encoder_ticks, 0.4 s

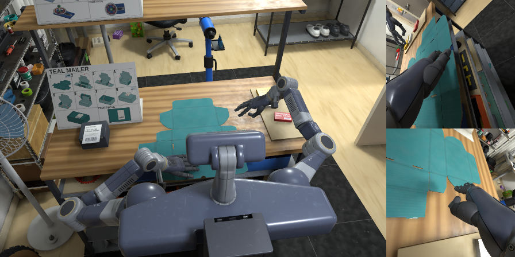R joints 41 85 -65 49 96 -86 -54, 616 -286 942, -4 -6 -100, 49 87 -7, 45, tips 23 81 92, 25 128 112, 4 153 102, -17 145 98, -39 124 84. L joints 67 69 -85 128 75 -68 -22, 373 124 884, 24 8 -97, -26 97 1, 30, tips 55 -104 74, 27 -143 97, 4 -153 102, -18 -148 94, -40 -123 85. Torso joints 483. Base. Camera -391 112 1926, 70 -6 -71, -11 -99 -2
2515,3013,1307,2607,3145,1072,1434,45,23,81,92,25,128,112,4,153,102,-17,145,98,-39,124,84,2808,2829,1085,3505,2897,1271,1796,30,55,-104,74,27,-143,97,4,-153,102,-18,-148,94,-40,-123,85,483,0,0,2048

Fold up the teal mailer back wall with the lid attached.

2485,3008,1309,2539,3140,1084,1389,54,20,74,101,26,135,106,4,153,102,-18,145,97,-39,125,82,2807,2805,1041,3498,2852,1286,1795,29,56,-104,75,27,-143,96,4,-153,102,-18,-148,94,-40,-123,85,483,0,0,2048
